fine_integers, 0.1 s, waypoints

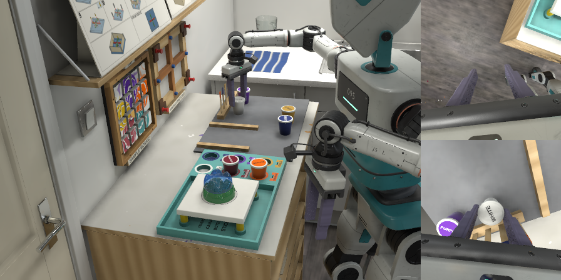R 351 -621 66, 0 0 -100, 84 54 0, 57. L 383 359 176, 10 0 -100, 0 -100 0, 64. Base. Camera 758 1278 953, -13 -87 -48, -98 18 -6
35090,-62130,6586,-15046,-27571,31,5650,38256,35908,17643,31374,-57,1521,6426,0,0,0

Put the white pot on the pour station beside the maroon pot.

36781,-58370,9586,-15005,-27474,-65,5184,38274,35923,17637,31341,-84,1489,6426,-1,-1,1
